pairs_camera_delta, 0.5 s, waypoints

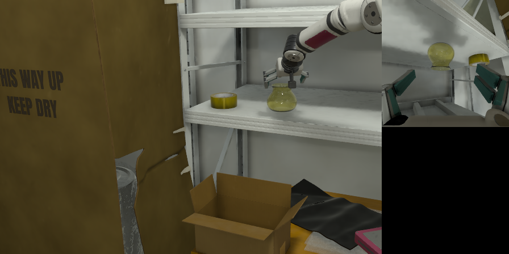R 343 -166 1606, 4 35 94, -100 5 3, 120. Camera 714, -5 -96 -28

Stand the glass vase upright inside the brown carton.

position x=+24 y=-2 z=+125 rotation rx=+2.9 ry=+0.6 rz=+0.8
